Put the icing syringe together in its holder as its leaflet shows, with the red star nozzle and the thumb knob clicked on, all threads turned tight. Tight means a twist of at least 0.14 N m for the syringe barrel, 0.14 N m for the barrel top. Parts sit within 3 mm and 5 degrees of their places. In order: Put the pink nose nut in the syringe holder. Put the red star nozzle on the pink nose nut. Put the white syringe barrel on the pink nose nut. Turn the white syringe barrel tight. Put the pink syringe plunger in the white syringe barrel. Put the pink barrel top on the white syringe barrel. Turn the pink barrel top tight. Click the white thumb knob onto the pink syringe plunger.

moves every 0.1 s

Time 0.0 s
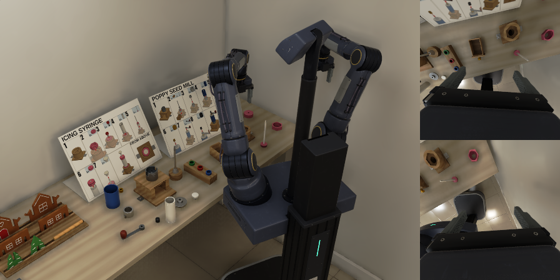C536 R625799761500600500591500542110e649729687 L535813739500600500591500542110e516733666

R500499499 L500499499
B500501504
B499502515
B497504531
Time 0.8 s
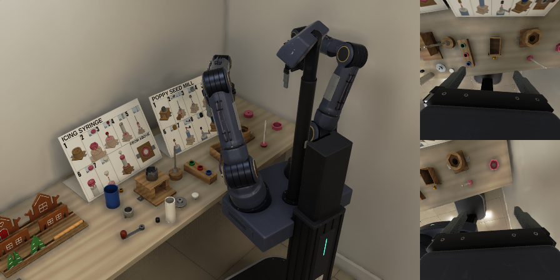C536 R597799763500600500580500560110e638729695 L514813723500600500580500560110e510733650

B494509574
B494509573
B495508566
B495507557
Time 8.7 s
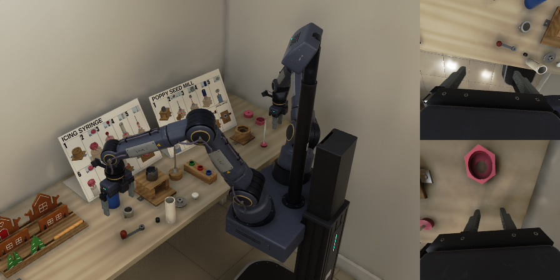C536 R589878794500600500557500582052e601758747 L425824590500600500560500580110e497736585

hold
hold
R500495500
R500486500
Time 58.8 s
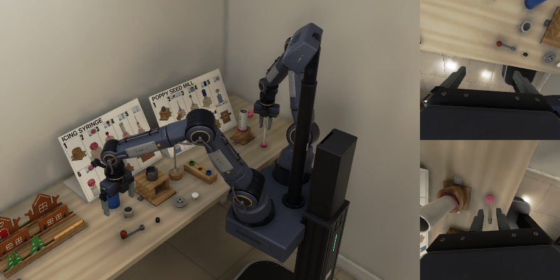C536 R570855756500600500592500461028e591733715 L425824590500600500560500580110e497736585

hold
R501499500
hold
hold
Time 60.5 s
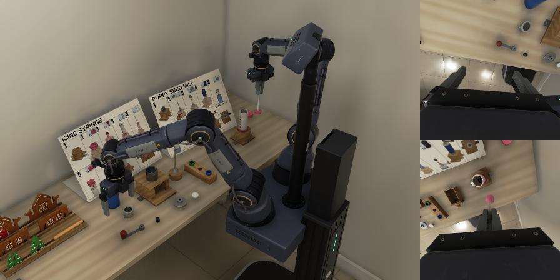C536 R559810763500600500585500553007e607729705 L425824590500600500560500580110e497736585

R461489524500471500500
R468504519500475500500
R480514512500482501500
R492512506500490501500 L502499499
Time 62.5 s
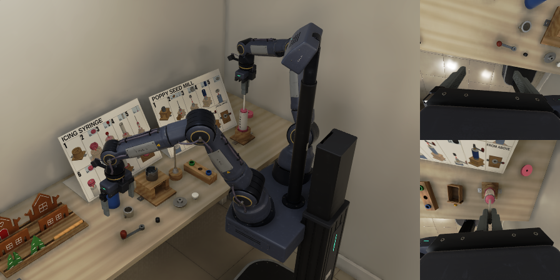C536 R545817771500600500558500581007e591732714 L425824590500600500560500580110e497736585

hold
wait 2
R501514500
R501530500
R501539500
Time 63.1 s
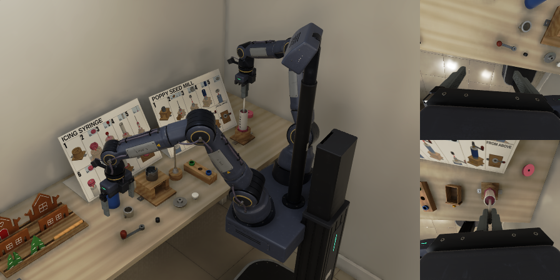C536 R545824771500600500558500581007e589733715 L425824590500600500560500580110e498736585

R501537500
R501535499
R501530499
R501518499
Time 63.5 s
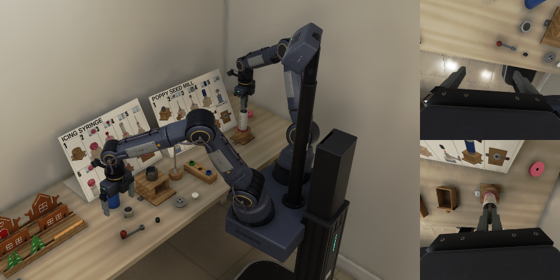C536 R545839771500600500558500581007e584736720 L425824590500600500560500580110e498736585

R501506500
hold
hold
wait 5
R500499500500500500518
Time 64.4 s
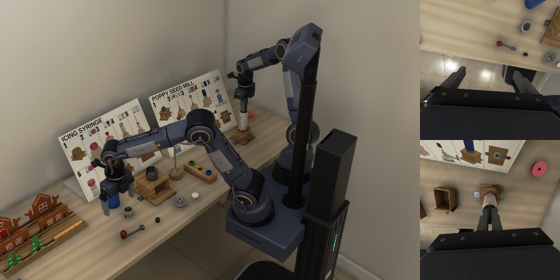C536 R545840771500600500558500581007e584737720 L425824590500600500560500580110e498736585

hold
R501499499
hold
hold
hold
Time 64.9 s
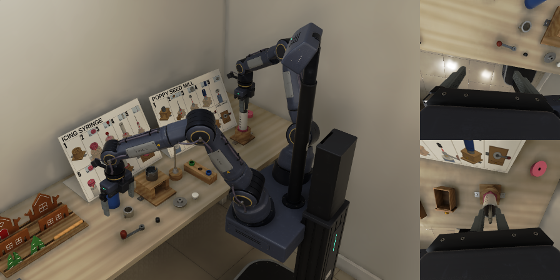C536 R545840771500600500558500581025e584736720 L425824590500600500560500580110e498736585

R500490501500499500500
R498473503500498500500
R492469514500493500500
R483482530500488500500
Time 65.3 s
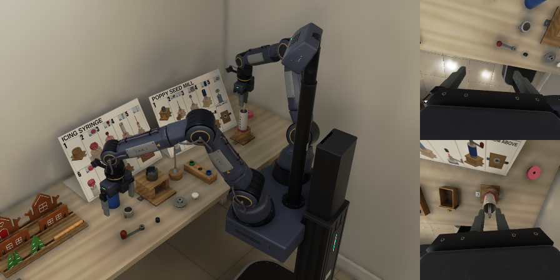C536 R543832774500600500554500584025e585736719 L425824590500600500560500580110e498736585

R479499543500484500540
R482510550500482500540
R493515551500483500540
R503518551500483501540
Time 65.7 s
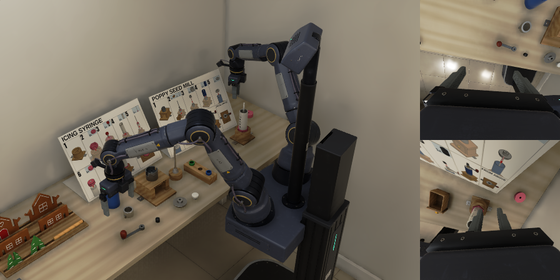C536 R536834793501600500533500595039e575747732 L425824590500600500560500580110e498736585

R515521547500482501532
R525525542501482500500
R530530535501482500500e504528524
R532534528501483501500
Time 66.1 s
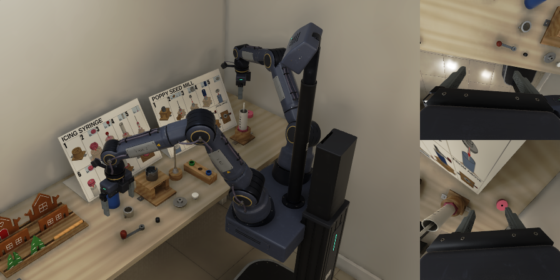C536 R545845811500600500507500600071e575760744 L425824590500600500560500580110e498736585

R530539521500483501500
R526544515500483500500
R519545510501484500500
R511540505501487500500
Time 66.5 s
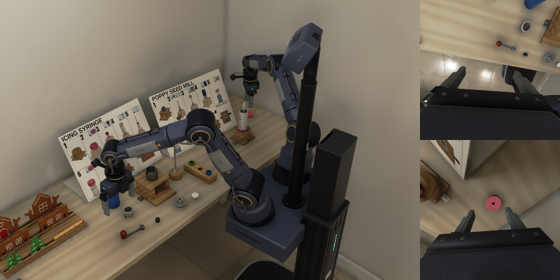C536 R555863819500600499482501598071e579771752 L425824590500600500560500580110e498736585

R505528501501491500500
R502513500
R501501499
R501499499500500500500
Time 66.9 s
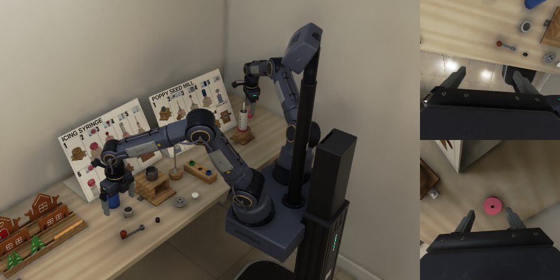C536 R556870819500600500474500597071e580775754 L425824590500600500560500580110e498736585

hold
hold
R498508502500501500494
R496517504
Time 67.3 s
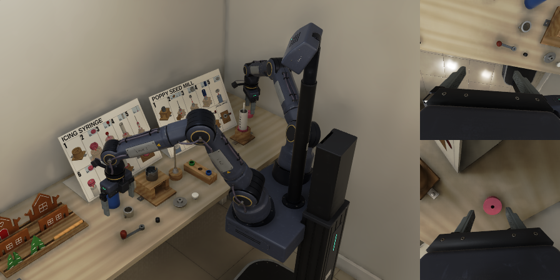C536 R556871819500600500474500597071e579776754 L425824590500600500560500580110e498736585

R496521503
R499518502
R500512500
R501506500
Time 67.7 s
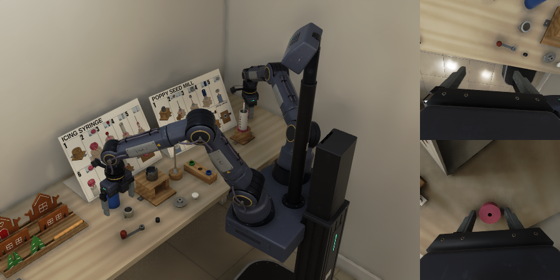C536 R555879821500600500475500597065e578783756 L425824590500600500560500580110e498736585

R500502499
hold
R500499499500500500460
R501499499500500500460
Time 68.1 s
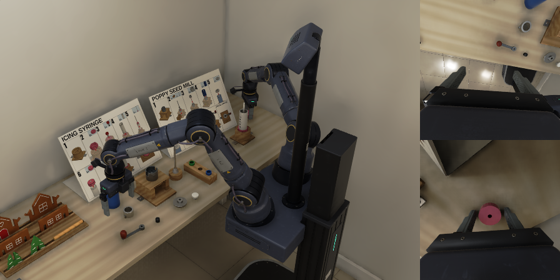C536 R555880821500600500475500597065e578783757 L425824590500600500560500580110e498736585

R501499499500500500460
R501499499501500500460
R501499499501500500460
R501499499500500500490
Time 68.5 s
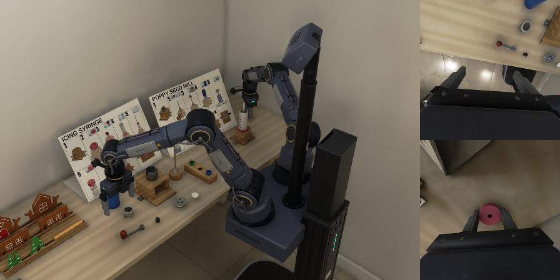C536 R555880821500600500475500597048e578783756 L425824590500600500560500580110e498736585

R500499500500500500490
R500499500500500500490
hold
hold
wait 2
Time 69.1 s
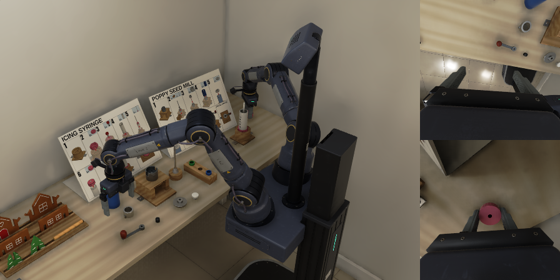C536 R555880821500600500475500597048e578783756 L425824590500600500560500580110e498736585

R501481498500493501500
R500461497500485501500
R499447493500479500500
R498447487500477500500
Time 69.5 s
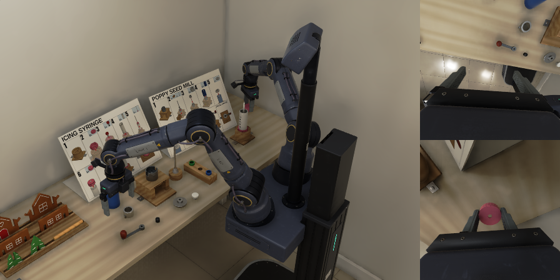C536 R555867819500600500457500590048e580774753 L425824590500600500560500580110e498736585

R497447482500477500500
R496447477499476500500
R495452471499476500500
R494456466500476500500
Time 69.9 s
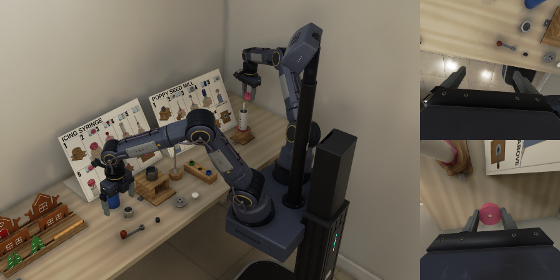C536 R553845810499600500428500570048e585758745 L425824590500600500560500580110e498736585

R493460462500476500500
R492462458499475500500
R492466455499476500500
R491469453499476500500
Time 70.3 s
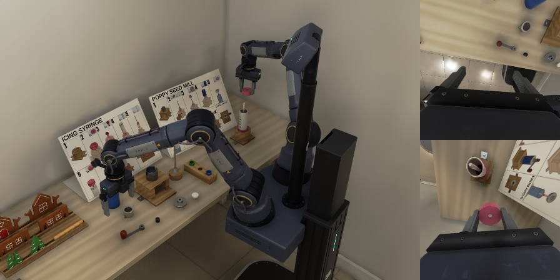C536 R549829793499600500408499540048e592744732 L425824590500600500560500580110e498736585

R492475451500476499500
R491482451500476500500
R493499461499480500500
R496514475499484500500
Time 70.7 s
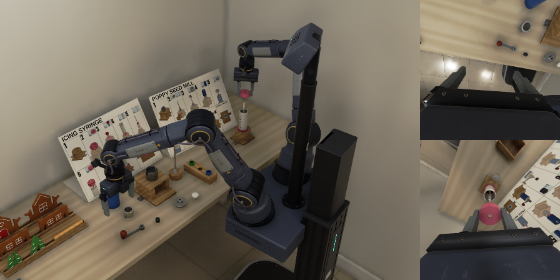C536 R545823774500600500400500508048e598737723 L425824590500600500560500580110e498736585

R498515488499491500500
hold
hold
hold
R501501500
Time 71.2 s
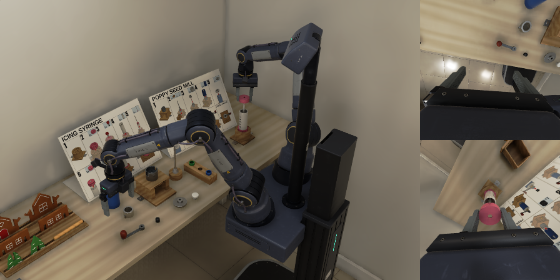C536 R545827771500600499400500500048e598737723 L425824590500600500560500580110e498736585

R501503500
R502505500
R502505500501500500500
R501505499
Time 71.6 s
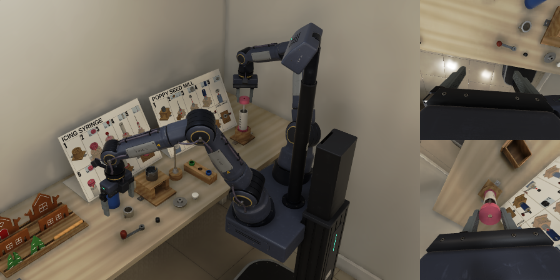C536 R545829771500600500400500500048e597737723 L425824590500600500560500580110e498736585

R500505499
R501505500
R501505500
R501505500
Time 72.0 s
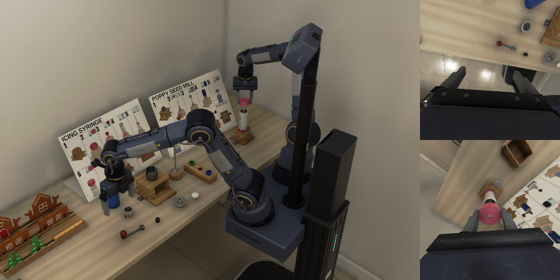C536 R545830771500600500400500500048e597737724 L425824590500600500560500580110e498736585

R501505499
R501505499
R501505500
R501505500
